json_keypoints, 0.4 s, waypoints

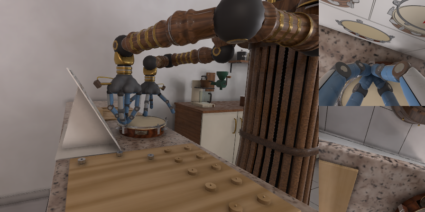R 496 -342 910, 2 3 -100, 45 89 4, 195, tips 0 -137 159, 138 0 162, 0 138 161, -138 0 162. L 700 -70 944, -1 -1 -100, 90 -43 0, 2, tips 0 11 178, 12 -2 178, -2 -11 178, -11 2 178. Base. Camera 864 655 1121, -39 -91 -16, -92 39 3
{"right": {"points": [494.2, -345.5, 1029.6, 447.3, -437.6, 905.8, 545.0, -245.8, 913.5], "thumb": [0.0, -137.1, 158.9], "index": [138.2, -0.1, 162.0], "middle": [-0.3, 138.4, 161.4], "ring": [-137.9, 0.1, 161.8]}, "left": {"points": [700.2, -69.6, 1063.7, 709.5, -75.1, 943.6, 689.7, -65.5, 943.7], "thumb": [0.0, 10.9, 177.5], "index": [12.2, -2.1, 178.0], "middle": [-2.0, -10.8, 178.0], "ring": [-11.2, 1.9, 178.1]}, "base": [0.0, 0.0, 0.000]}

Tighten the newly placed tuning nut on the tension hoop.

{"right": {"points": [496.8, -343.0, 1026.3, 447.5, -438.8, 906.3, 545.4, -246.9, 906.3], "thumb": [0.0, -137.7, 158.8], "index": [138.5, -0.1, 161.7], "middle": [-1.1, 132.6, 165.3], "ring": [-138.5, 0.1, 162.2]}, "left": {"points": [701.0, -70.3, 1050.5, 707.6, -76.8, 930.5, 693.1, -63.0, 930.6], "thumb": [0.0, 0.8, 171.4], "index": [-5.5, 0.1, 166.9], "middle": [0.2, 7.3, 166.9], "ring": [7.7, 0.3, 166.8]}, "base": [0.1, -0.1, 0.000]}
